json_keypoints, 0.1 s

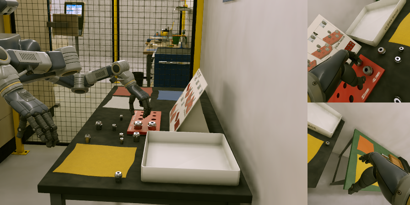R 359 -393 213, 0 0 -100, 96 -28 0, 96, tips 15 -12 123, 21 106 124, 4 106 125, -13 107 122, -28 104 102. L 581 229 93, 1 0 -100, -90 43 0, 49, tips 15 -15 124, 24 -79 125, 6 -79 125, -10 -40 66, -21 -39 60. Base. Camera 721 -1202 554, -5 96 -27, 100 6 2
{"right": {"points": [358.9, -393.0, 333.0, 303.7, -376.9, 212.8, 414.9, -409.8, 213.2], "thumb": [15.0, -12.0, 123.1], "index": [21.1, 105.6, 124.2], "middle": [3.9, 106.3, 125.3], "ring": [-12.5, 106.7, 121.6], "little": [-28.1, 104.4, 102.2]}, "left": {"points": [580.6, 228.8, 212.9, 549.9, 243.8, 92.8, 612.6, 214.3, 93.1], "thumb": [15.2, -14.7, 124.0], "index": [23.7, -78.9, 125.3], "middle": [6.0, -79.3, 125.1], "ring": [-9.9, -40.1, 66.2], "little": [-21.5, -38.6, 59.6]}, "base": [0.0, 0.0, 0.000]}

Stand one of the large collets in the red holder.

{"right": {"points": [359.0, -393.2, 333.1, 303.8, -377.1, 212.8, 415.1, -410.0, 213.3]}, "left": {"points": [539.4, 231.9, 212.3, 507.6, 246.2, 92.4, 570.4, 217.2, 92.3], "thumb": [15.4, -14.6, 123.9], "index": [23.8, -78.6, 125.4], "middle": [5.8, -79.2, 125.1], "ring": [-9.9, -39.5, 66.1], "little": [-20.9, -39.4, 58.9]}, "base": [-0.2, 0.1, 0.000]}
